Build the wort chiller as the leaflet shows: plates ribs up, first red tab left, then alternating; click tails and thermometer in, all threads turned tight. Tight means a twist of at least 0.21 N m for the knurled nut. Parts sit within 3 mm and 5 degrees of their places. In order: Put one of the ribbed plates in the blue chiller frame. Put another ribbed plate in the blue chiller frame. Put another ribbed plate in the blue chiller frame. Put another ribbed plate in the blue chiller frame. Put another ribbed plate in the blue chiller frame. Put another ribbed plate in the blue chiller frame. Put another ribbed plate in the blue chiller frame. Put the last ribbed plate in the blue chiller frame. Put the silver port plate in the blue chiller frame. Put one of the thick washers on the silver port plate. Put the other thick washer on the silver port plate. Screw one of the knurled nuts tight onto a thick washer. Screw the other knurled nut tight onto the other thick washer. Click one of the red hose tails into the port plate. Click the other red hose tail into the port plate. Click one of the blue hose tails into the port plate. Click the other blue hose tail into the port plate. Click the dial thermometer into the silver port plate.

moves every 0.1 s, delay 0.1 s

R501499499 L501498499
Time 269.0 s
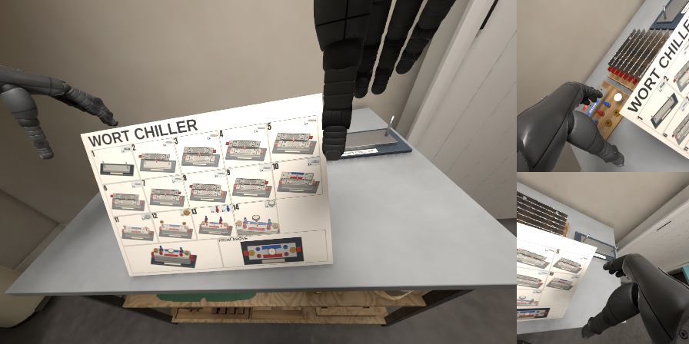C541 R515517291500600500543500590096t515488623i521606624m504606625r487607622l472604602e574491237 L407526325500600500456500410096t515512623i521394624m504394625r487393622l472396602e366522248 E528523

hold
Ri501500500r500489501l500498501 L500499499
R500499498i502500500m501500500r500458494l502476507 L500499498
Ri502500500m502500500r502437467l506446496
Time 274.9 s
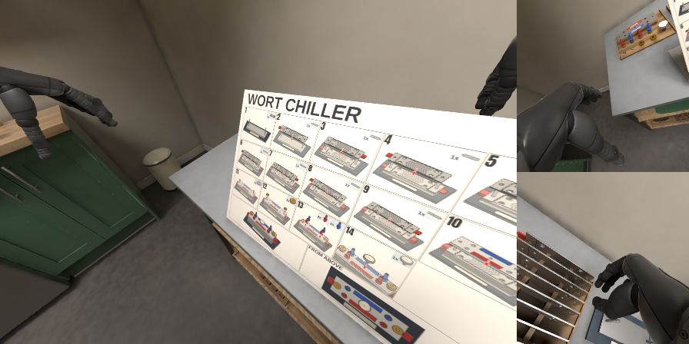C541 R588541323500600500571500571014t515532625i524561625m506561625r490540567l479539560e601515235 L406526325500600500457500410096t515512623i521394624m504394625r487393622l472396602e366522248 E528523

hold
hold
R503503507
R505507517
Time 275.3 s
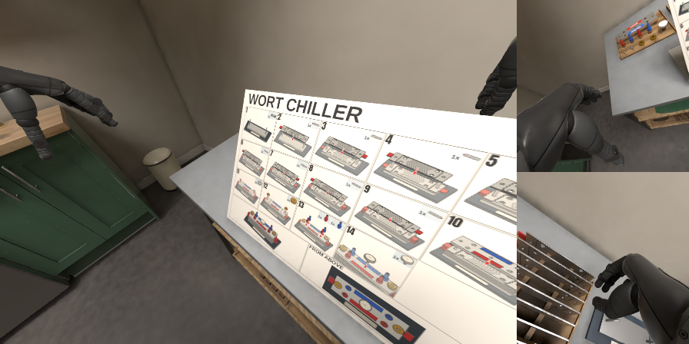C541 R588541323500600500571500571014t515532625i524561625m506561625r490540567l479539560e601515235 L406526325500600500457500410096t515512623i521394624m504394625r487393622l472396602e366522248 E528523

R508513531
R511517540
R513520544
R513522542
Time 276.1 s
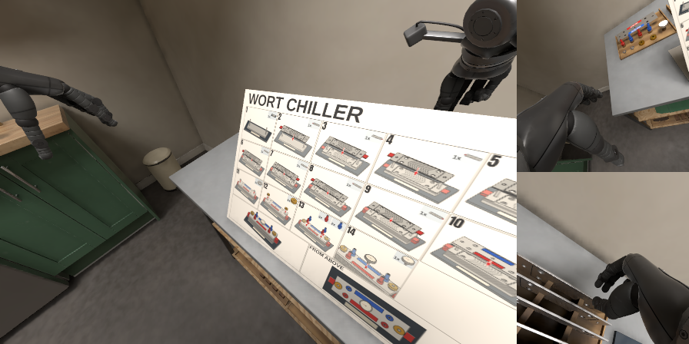C541 R595559348500600500571500571014t515532625i524561625m506561626r490540567l479539560e587525252 L406526325500600500457500410096t515512623i521394624m504394625r487393622l472396602e366522247 E528523

R500514499
R500505498
R501499498500500500500
hold
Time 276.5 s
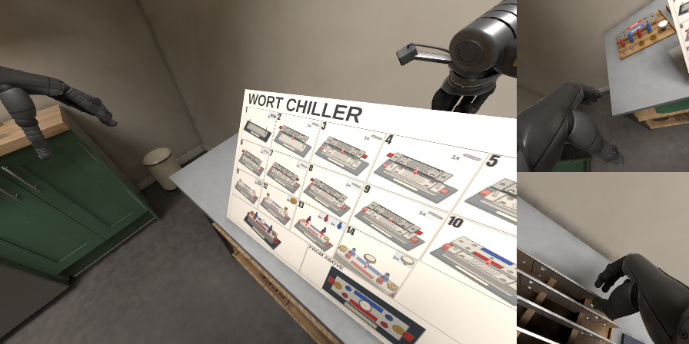C541 R595565349500600500571500571014t515532625i524561625m506561626r490540567l479539560e589529253 L406526325500600500457500410096t515512623i521394624m504394625r487393622l472396602e366522247 E528523

hold
R500505499
R500511499
R501515498
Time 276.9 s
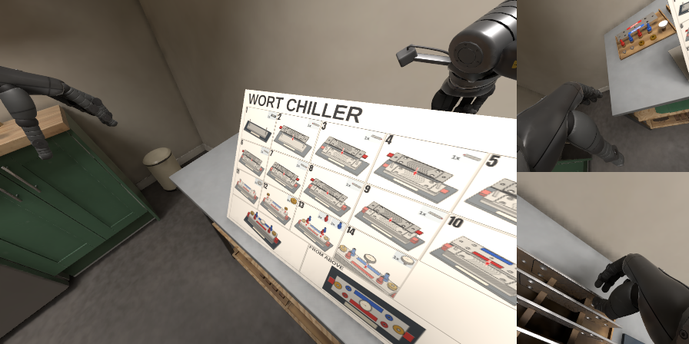C541 R595566349500600500571500571014t515532625i524561625m506561626r490540567l479539560e589529253 L406526325500600500457500410096t515512623i521394624m504394625r487393622l472396602e366522248 E528523

R501512498
R500507498
hold
hold
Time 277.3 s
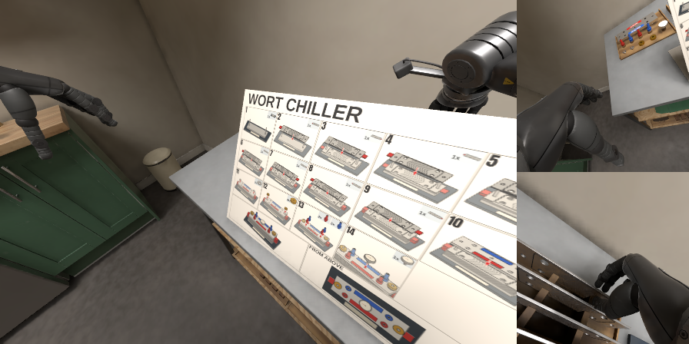C541 R595571348500600500571500571013t515532624i524561625m506561626r490540567l479539560e591531252 L406526325500600500457500410096t515512623i521394624m504394625r487393622l472396602e366522247 E528523

hold
Rt500505500i500495500m500495500
hold
Rt500505500i500495500m500494500
Rt500505500i500495500m500494500
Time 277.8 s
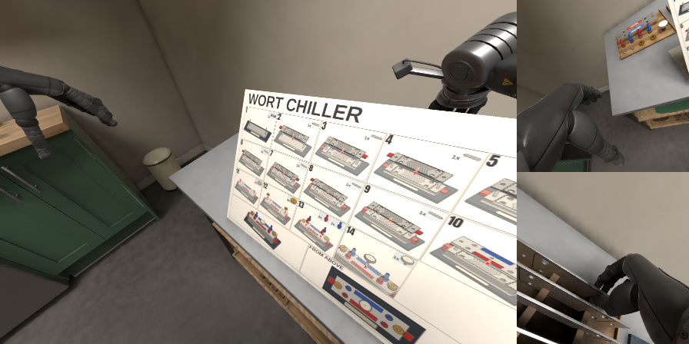C541 R595571348500600500571500571005t515537624i524557625m506557626r490540567l479539560e591531252 L406526325500600500457500410096t515512623i521394624m504394625r487393622l472396602e366522247 E528523

Rt500505500i500495500m500494500
Rt500508498i499496499m500496498r500500499
Rt503525488i497489494m499489492r500500497l500500498
Rt506539476i495482490m498482487l500500497
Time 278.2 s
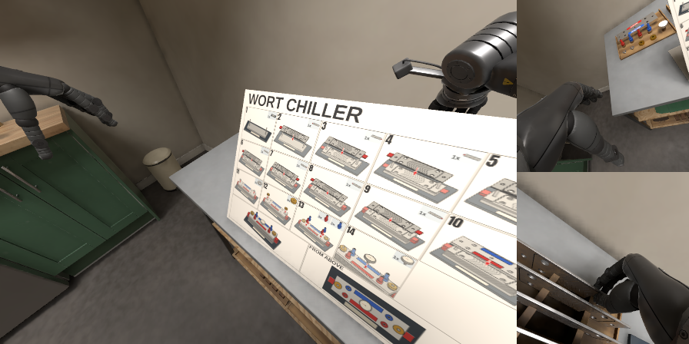C541 R595571348500600500571500571000t515539625i524554626m506554626r490540566l479539560e591531252 L406526325500600500457500410096t515512623i521394624m504394625r487393622l472396602e366522248 E528523

Rt507542472i495479488m498479486r500500497
Rt506541474i494479489m498478487r500500497l501500497
Rr500500497
Rr500500497l501501498
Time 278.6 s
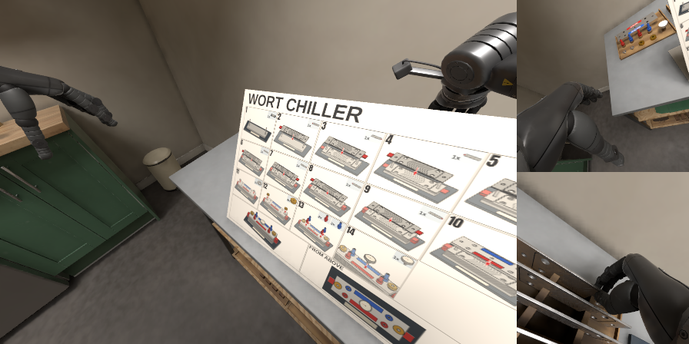C541 R595571348500600500571500571000t515541624i524553625m506553625r490540562l479539556e591531252 L406526325500600500457500410096t515512623i521394624m504394625r487393622l472396602e366522247 E528523

Rr500500497l500500498
R501496498
R501486498r500501497l500500498
R500473499
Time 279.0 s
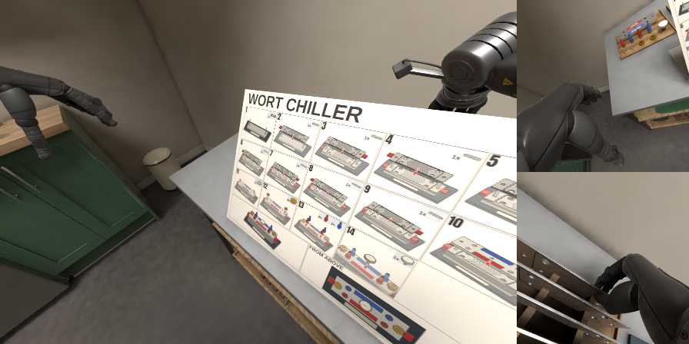C541 R595571348500600500571500571000t515541624i524553625m506553625r491540559l479539553e591531252 L406526325500600500457500410096t515512623i521394624m504394625r487393622l472396602e366522247 E528523

R499457499
R497447496500499500500r499501499l500501499
R487447485500496500500
R475454474500493500500
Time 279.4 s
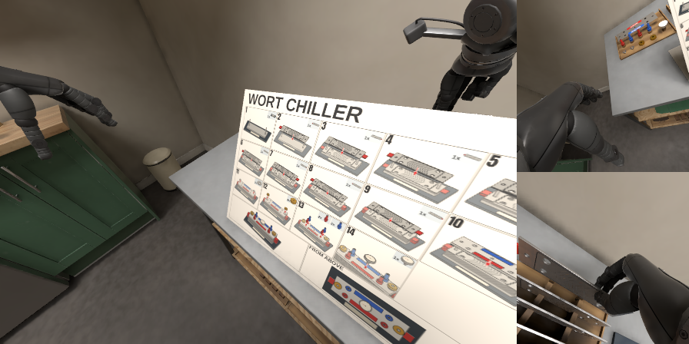C541 R594554348500600500570500571000t515541624i524554625m506553625r490541557l479540552e587525253 L406526325500600500457500410096t515512623i521394624m504394625r487393622l472396602e366522247 E528523

R466462465500491500500i495478489r500502499l500501499
R462466461500489501500
R459468460500489501500
R459468460500489501500
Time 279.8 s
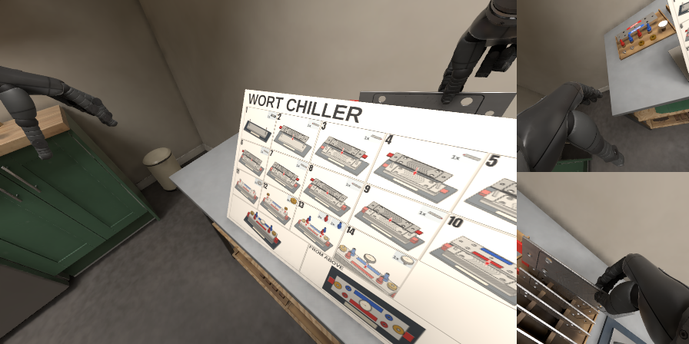C541 R580539334500600500560500580000t515541624i523554625m506553625r490543556l478541551e592516245 L406526325500600500457500410096t515512623i521394624m504394625r487393622l472396602e366522247 E528523

R459469460500489501500
R461470461500489501500
R469476469500491500500
R477482477499493500500
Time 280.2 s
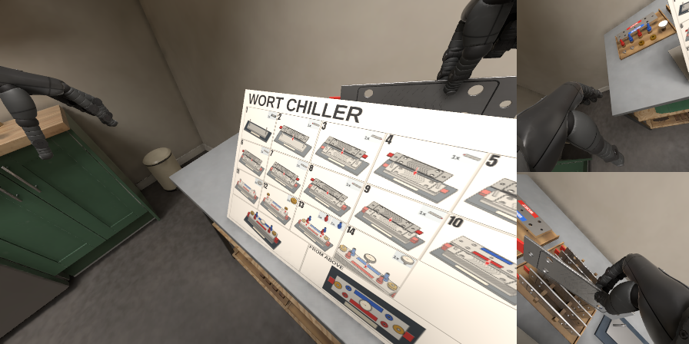C541 R564527319500600501547499588000t515541624i522554625m506552625r490543556l478541551e595509237 L406526325500600500457500410096t515512623i521394624m504394625r487393622l472396602e366522248 E528523

R488491488
hold
R500499498500500501500
hold
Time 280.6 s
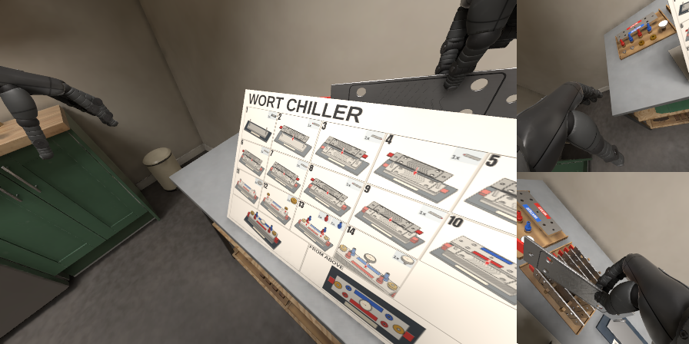C541 R560524315500600500544500590000t515541624i522554625m506552625r490543556l478541551e594507235 L407526325500600500457500410096t515512623i521394624m504394625r487393622l472396602e366522248 E528523

hold
R500494498 L499495497
R499485497501500500500e497491499 L499487496501500500500e496500507
R499474495e494482497 L499477495e493495511
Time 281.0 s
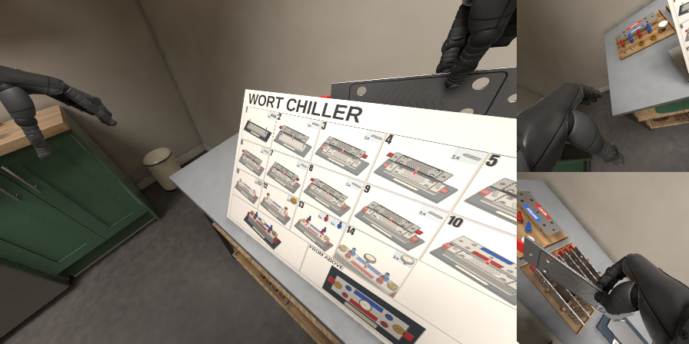C541 R560523315500600500544500590000t515541624i522554625m506552625r490543556l478541551e594507235 L406525325500600500457500410096t515512623i521394624m504394625r487393622l472396602e366522248 E528523

R498467495502500500500e492475495 L499470495501500499500e493486512
R499470497e491476497 L500470497e496480510
R501475500e491477497 L501473500e498479508
R503481501e493481498 L502480501e498481506
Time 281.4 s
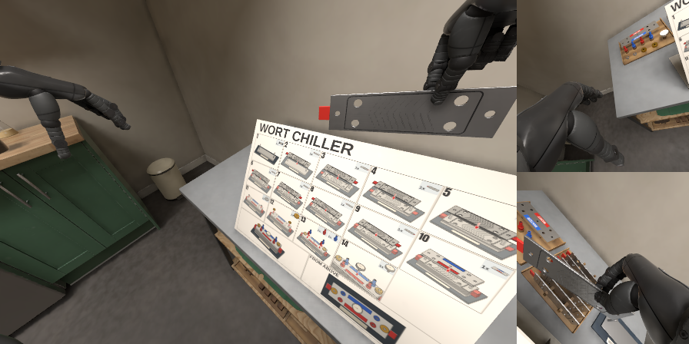C537 R564525322500600502544498590000t515541624i522554625m506552625r490543556l478541551e596512241 L411528333501600501456502410096t515512623i521394624m504394625r487393622l472396602e368531261 E528523

R503485502499500500500e494483498 L502484502e498484506
R502490502e495485499 L502488502500500501500e497488507
R501498501 L502495501e498496507
R501502500500500501500 L502500500e500501506
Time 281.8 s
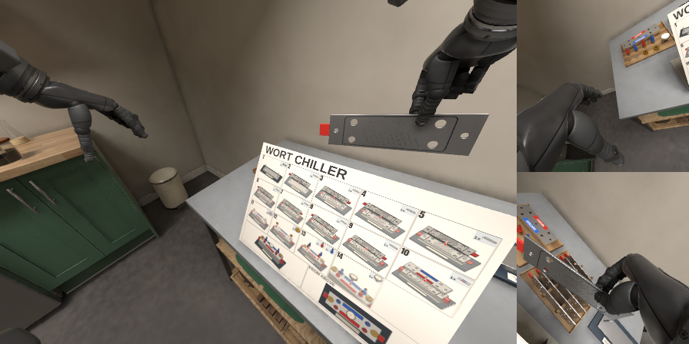C534 R568532329500600500545500589000t515541624i522554625m506552625r490543556l478541551e596516245 L415534341500600500455500411096t515512623i521394624m504394625r487393622l472396602e370536271 E528523

Le501502503
L501497499500500500500
hold
hold
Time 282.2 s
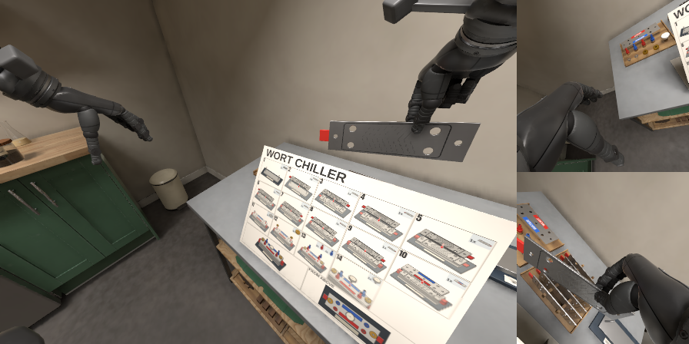C534 R568533329500600500545500589000t515541624i522554625m506552625r490543556l478541551e597517245 L416535342500600500455500411096t515512623i521394624m504394625r487393622l472396602e370537272 E528523

B499497500
Rt505540475i496477488m498480487 B497490500
R502498498 B493480500
B490470501
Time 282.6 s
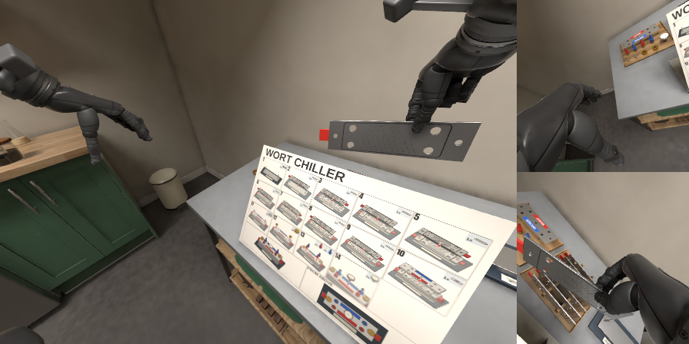C535 R569533329500600500545500589000t515541624i523554625m506553625r490543556l478541551e597517245 L416535342500600500455500411096t515512623i521394624m504394625r487393622l472396602e371536272 E528523

B487460501
B485452500
L500499499 B482445500
B480440500
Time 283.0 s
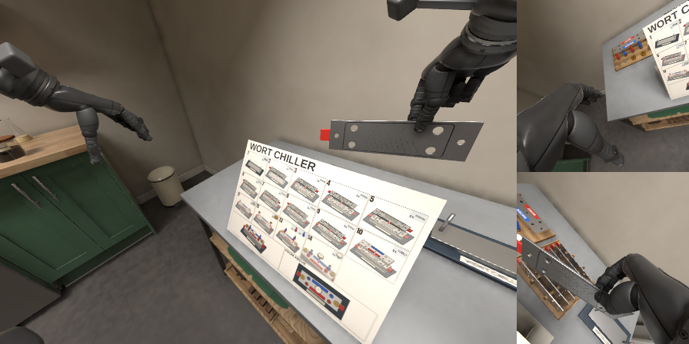C534 R569533329500600500545500589000t515541624i523554625m506553625r490543556l478541551e596517247 L416535341500600500455500411096t515512623i521394624m504394625r487393622l472396602e369536274 E528523

B479436501
B478433501
B478431501
B477430500
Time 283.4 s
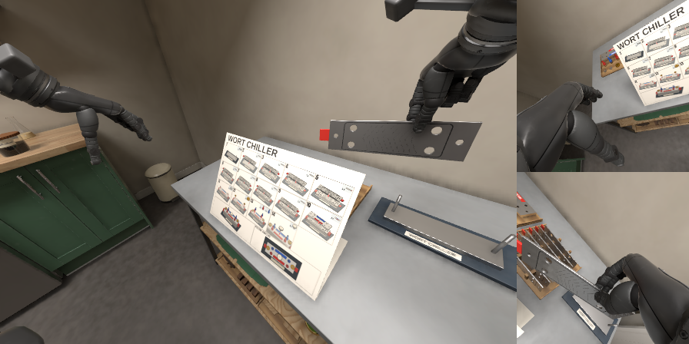C534 R569533329500600500545500589000t515541624i523554625m506553625r490543556l478541551e595517248 L416535342500600500455500411096t515512623i521394624m504394625r487393622l472396602e368537275 E528523

B478431500
B478434500
B480438501
B482444501
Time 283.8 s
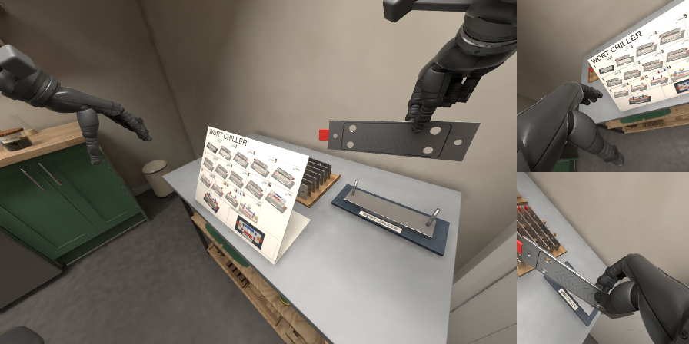C534 R568533329500600500545500589000t515541624i523554625m506553625r490543556l478541551e594517248 L415535342500600500455500411096t515512623i521394624m504394625r487393622l472396602e368537275 E528523

B484450500
B486457500
B489467500
B492476500
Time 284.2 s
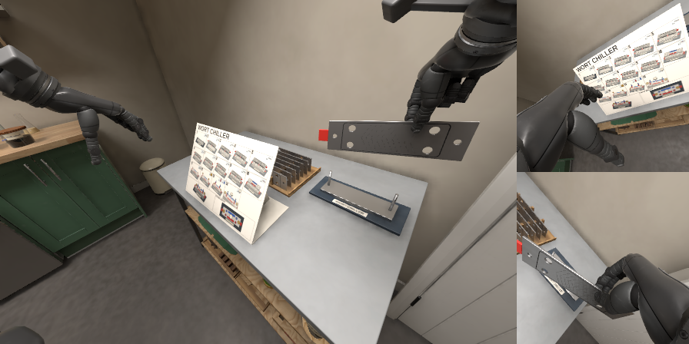C534 R568533330499600500545500589000t515541624i523554625m506553625r490543556l478541551e595517248 L415534342500600500455500411096t515512623i521394624m504394625r487393622l472396602e368537274 E528523

B496486500
hold
hold
hold
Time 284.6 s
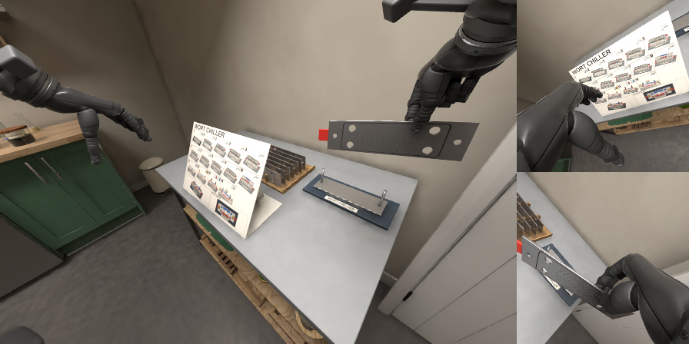C534 R568533330499600500545500589000t515541624i523554625m506553625r490543556l478541551e596517246 L415535342500600500455500411096t515512623i521394624m504394625r487393622l472396602e370537273 E528523

hold
hold
hold
hold
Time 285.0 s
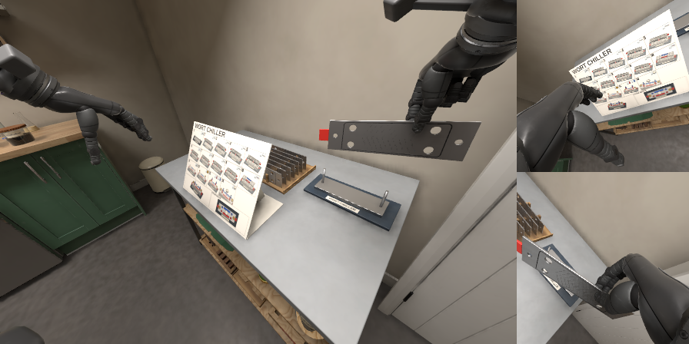C534 R569533329500600500545500589000t515541624i523554625m506553625r490543556l478541551e597517246 L415535342500600500455500411096t515512623i521394624m504394625r487393622l472396602e370537272 E528523

hold
E499500
E485498
R501498498 E458493
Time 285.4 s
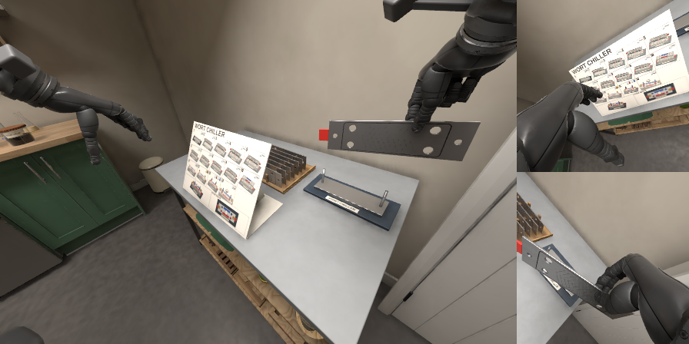C534 R568533329500600500545500589000t515541624i523554625m506553625r490543556l478541551e597517246 L415535342500600500455500411096t515512623i521394624m504394625r487393622l472396602e370537272 E528523

E427488
E406484
E407484
E431488
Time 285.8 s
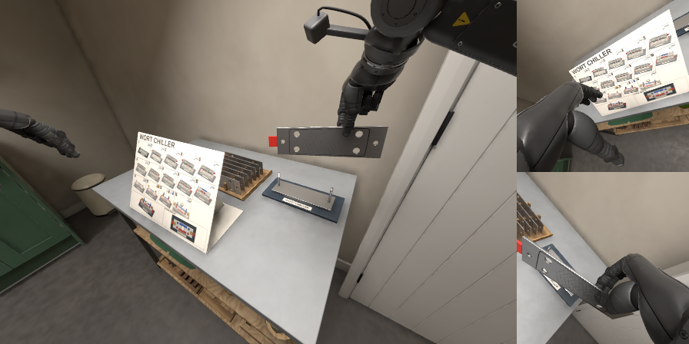C533 R538533344500600500519500598000t515541624i523554625m506553625r490543556l478541551e588517271 L387535314500600500481500402096t515512623i521394624m504394625r487393622l472396602e363537235 E511520

hold
Rt504540475i495478488
hold
hold
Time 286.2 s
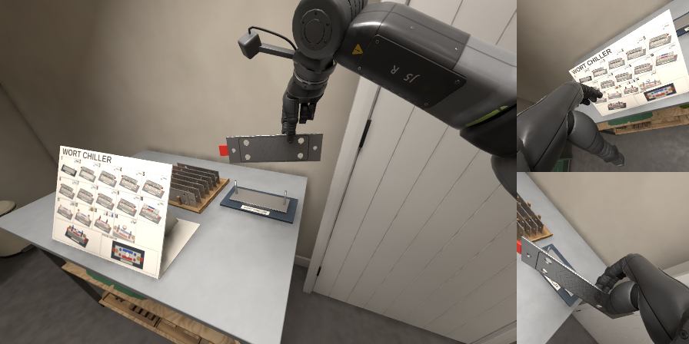C531 R516534349500600500501500600000t515541624i524554625m506553625r490543556l478541551e579518286 L373536293500600500499500400096t515512623i521394624m504394625r487393622l472396602e364538210 E501518

Ri494479489
hold
Lt500499500i500501500m500501500r500501500l500501500
R501500499500500501500 L509500500502501500500t500496501i500505501m500505500r500505500l500503502
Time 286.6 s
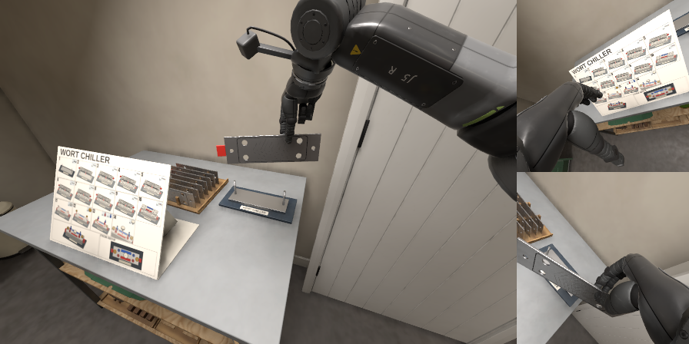C531 R516534349500600500501500600000t515541624i525553625m506553625r490543556l478541551e578518287 L373536292500600500499500400096t515512623i521394624m504394625r487393622l472396602e364538210 E501518

R500501499499501502500 L519502501504503500500t500495501i500506501r500505500
R500503500497502503500 L534505504507506501500t500492501i500507501m500505500r500505500
R499505501496503503500 L545507506509508501500m500505500r500505500l500503501
R498507502495503504500 L554509507511509500500t500498500i500501500m500501500l500504502
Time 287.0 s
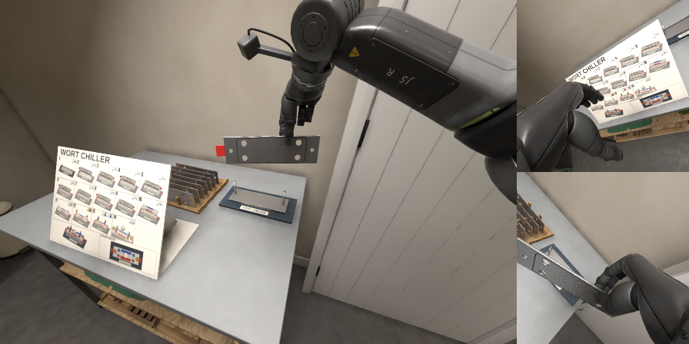C531 R515535349497600497502503600000t515541624i525553625m506553625r490543556l478541551e578519287 L382538294499600507494507400088t515504624i521402626m504400625r488399622l472399604e363542211 E501518

R498509503494504506500 L557509507511510500500t500486501i500507501m500504500r500503500
R498511503493505507500 L557509507511510500500t500499500i500499500m500501500l500497499
R497513504492505508500 L556510508511510500500t500502500i500499500m500502500l501501500
R496515505491506508500 L556511508512510500500
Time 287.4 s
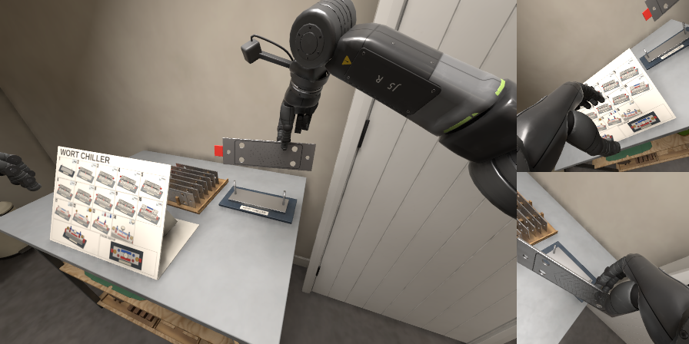C531 R514540350489599489508512599000t515541624i525553625m506553625r490543556l478541551e577521289 L404542298500598522480522404079t515498625i521405626m504403625r488403622l472400605e362547214 E501518

R495517506490507509500 L556510508512510500500l500502501
R494518505490507510500 L556510510511510500500
R494520506489507511500 L556510513511510499500
R495520507489508511500 L555510522512510500500
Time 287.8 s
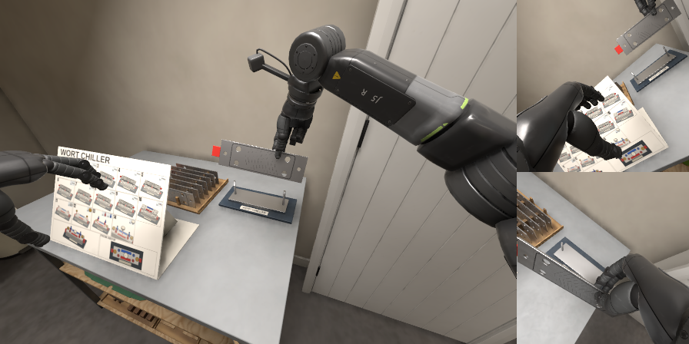C531 R511547353475594477514527595000t515541624i525553625m506553625r490543556l478541551e574526292 L426547302504593537468536413084t515503625i521404626m504403625r488403622l472402606e362555228 E501518

R495520506488508511500 L553510531512510500500
R495519504489508511500 L552509537511510500500
R495519504489507511500 L551510540511509500500
R495517504490507510500 L550510541511509501500
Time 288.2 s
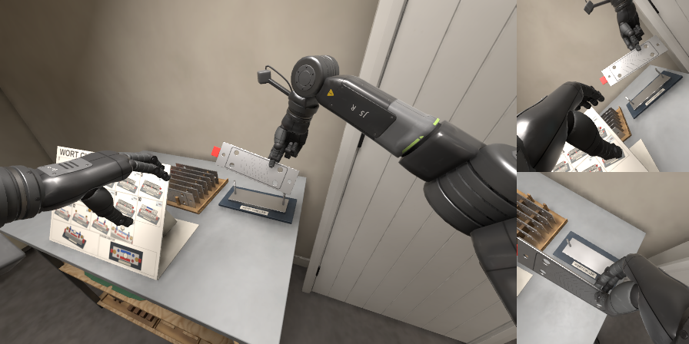C532 R507556355459584466519545587000t515541624i525553625m506553625r490543556l478541551e573532294 L448551316510586550456549424084t515503625i521404626m504403625r488403622l472402606e370567254 E501518

R496516504491506508500 L549511541512509501500
R496514503492505507500 L549511541512510500500
R497512503493505507500 L549512542512510500500
R497510502494504506500 L548511542511509500500
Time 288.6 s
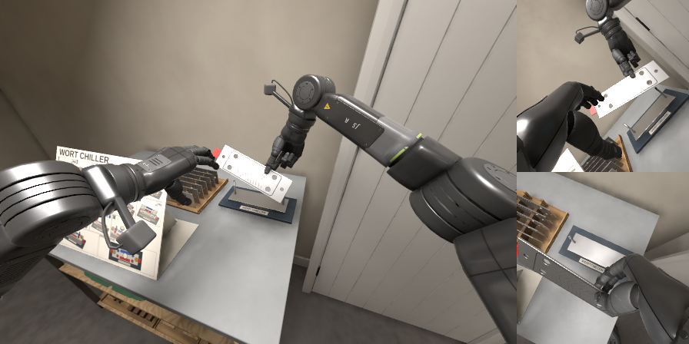C532 R505562356447574459520558579000t515541624i525553625m506553625r490543556l478541551e571538296 L468555333517578561447559440084t515503625i521404626m504403625r488403622l472402606e384577271 E501518

R498508501496503505500 L545511540511508500500
R499506500497502504500 L537509533509507500500
R499504500497502503500 L527508525507506500500
R500501500 L515504514505503500500
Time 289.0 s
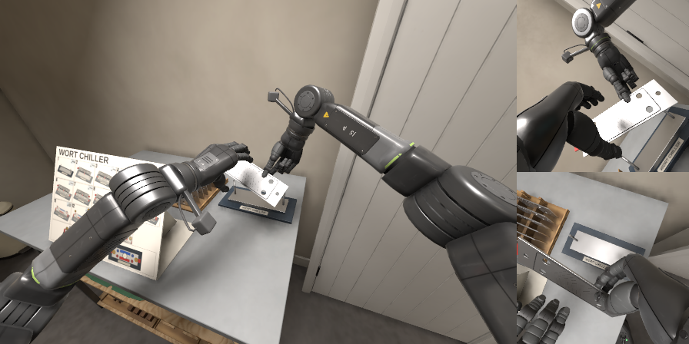C532 R503566357440568457520564574000t515541624i525553625m506553625r490543556l478541551e570542296 L485559348524569568440566454084t515503625i521404626m504403625r488403622l472402606e397584280 E501518

hold
hold
hold
hold
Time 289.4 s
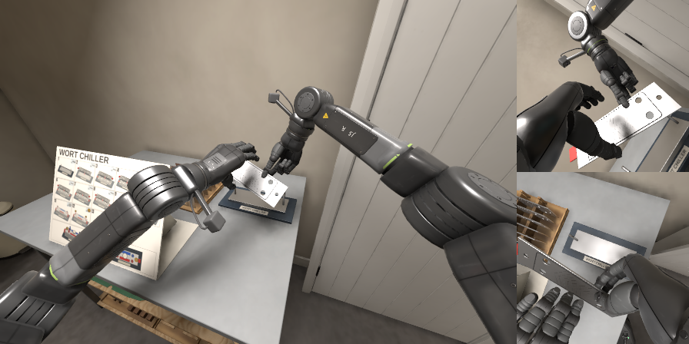C532 R503566357440567457520565573000t515541624i525553625m506553625r490543556l478541551e570542297 L488559351525567570439567457084t515503625i521404626m504403625r488403622l472402606e401586281 E501518

hold
hold
L500498499
hold
Rt505540475
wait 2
L502503504497499500500
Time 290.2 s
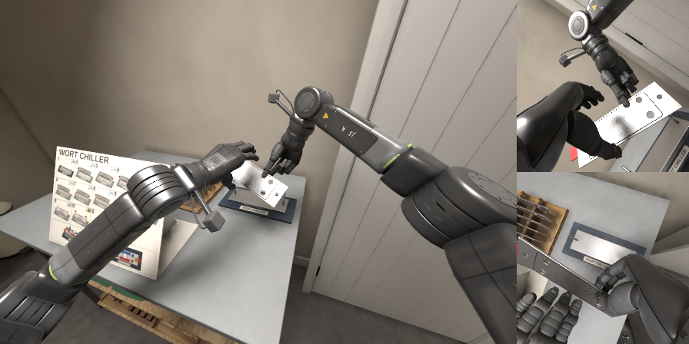C532 R503566357440567457520565574000t515541624i525553625m506553625r490543556l478541551e570542297 L488559351525567570440567457084t515503625i521404626m504403625r488403622l472402606e400586281 E501518

L504507509495498499500
L506511512494498499500
L506511513495498499500
L505510511
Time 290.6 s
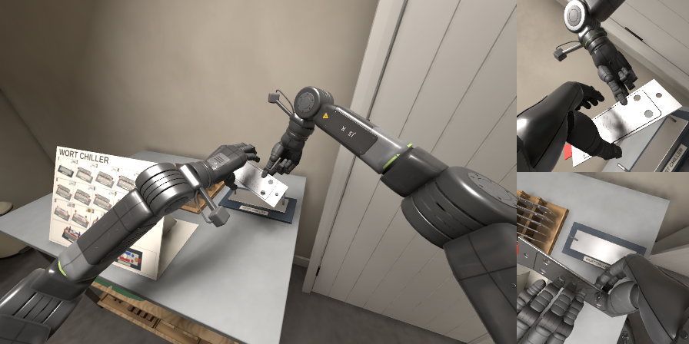C532 R503566357440567457520565574000t515541624i525553625m506553625r490543556l478541551e570542297 L489562354524571566441565452084t515503625i521404626m504403625r488403622l472402606e403586283 E501518

L504508508499499500500
L503505503e501500501
hold
hold
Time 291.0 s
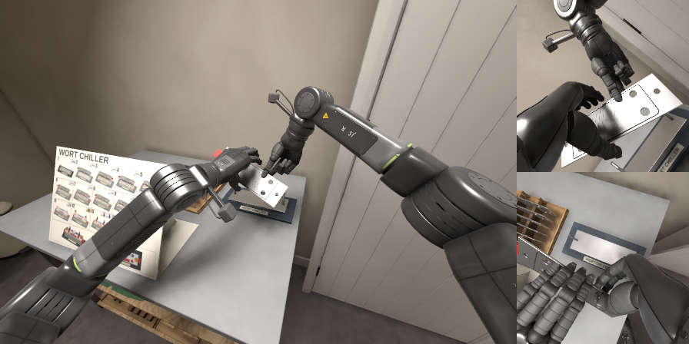C532 R503566357440567457520565574000t515541624i525553625m506553625r490543556l478541551e570542296 L490566357524573564442564449084t515503625i521404626m504403625r488403622l472402606e405587284 E501518

L500498499
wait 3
L501498499
hold
Rt506540475i493478488
hold
hold
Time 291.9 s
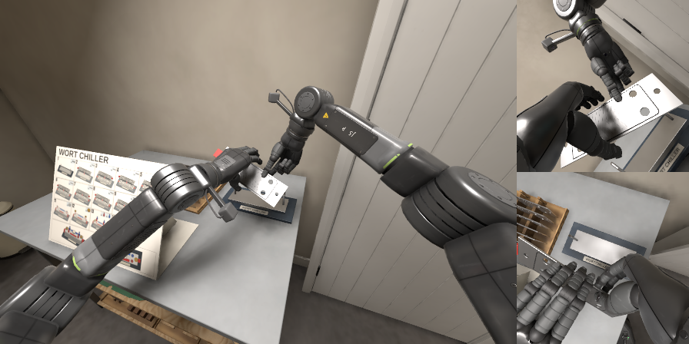C532 R503566357440567457520565574000t516541624i525553625m506553625r490543556l478541551e570542296 L490566358524573564442564449084t515503625i521404626m504403625r488403622l472402606e405587284 E501518

Lt500496500i500504500m500506500r500506500l500502501
Lt500490500i500509500m500511500r500511500l500506503
Lt500490499i500510499m500512500r500511500l501508503
Lt500492499i500509499m500505500r500505500l501509502
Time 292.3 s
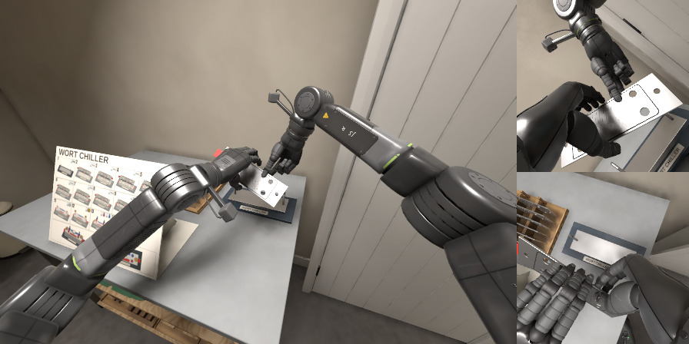C532 R503566357440567457520565574000t516541624i525553625m506553625r490543556l478541551e570542296 L490566358524573564442564449070t515496625i521410626m504411625r488411622l472406608e405587284 E501518

Lt500501500i500499500m500501500r499500500l500507501
Lt500493501i500501501m500501500r500501500
Lt500485500i500505500m500504499
Lt500480499i500509500m500505499r501503500
Lm500506499r500503500
Lt501481499i500510500m500507500l500502500
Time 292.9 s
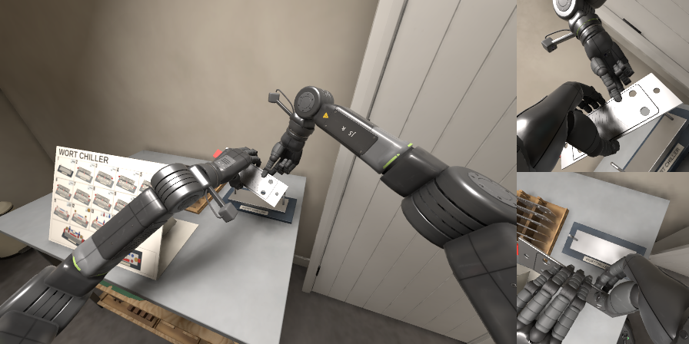C532 R503566357440567457520565574000t516541624i525553625m506553625r490543556l478541551e570542296 L490566358524573564442564450065t515493625i521413626m504413625r487413622l472415609e405587284 E501518

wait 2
R500499498t502522491i496488495m499490495 Lm500507499
Rt499500500i500499500m500499500
Rt500499500i500501500m500501500
Rt500499500i501501500m500502500
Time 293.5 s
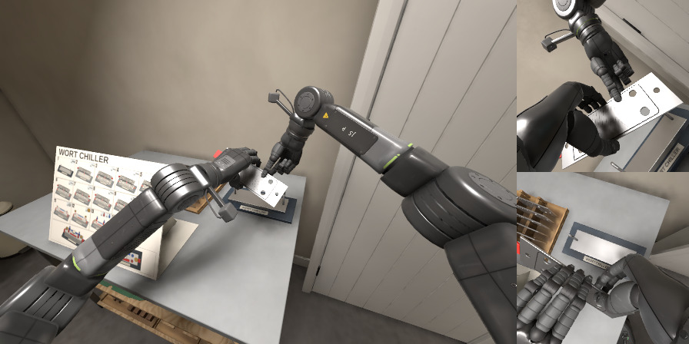C532 R503566357440567457520565574000t516539624i524554626m507553625r490543556l478541551e570542296 L490566358524573564442564449065t515494625i521414626m504414625r487413622l472417609e405587284 E501518

Rt500499499i500502499m500502499
Rt500498499i500502499m500502499
Rt500494500i500506500m500506500r500499504l500500502
Ri499505500l500499503
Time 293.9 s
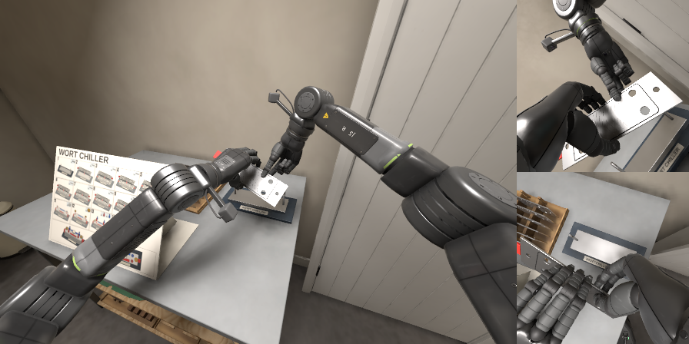C532 R503566357440567457520565574004t516537624i525557625m507556625r490543556l478541551e570542296 L490566358524573564442564449065t516494625i521413626m504414625r487414622l472417609e405587284 E501518

Rt499497501r500498507l501498506 L500498498
Ri499501500
R502497500r500501503l500500503
R506493503r500500502l500500502 Lt499480498r500503500
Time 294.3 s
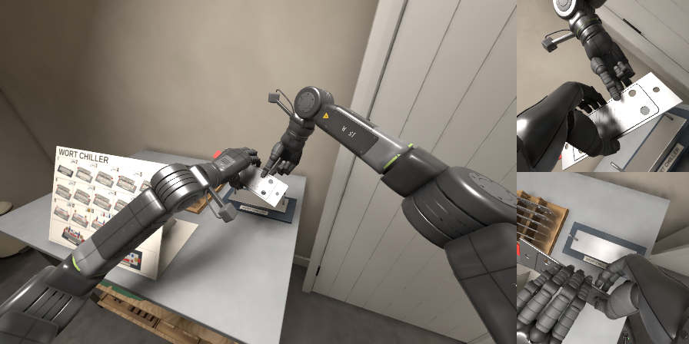C532 R503566357440567457520565574014t515532624i524561625m507561625r490541563l479539556e570542296 L490566357524573564442564449065t516494625i521413626m504414625r487414622l472417609e405587284 E501518

R510487506r500500502l500500502
R514483508r500499502
R517484504501501499500 L501499500499500500500
R521490497501503496500 L501499502497499500500
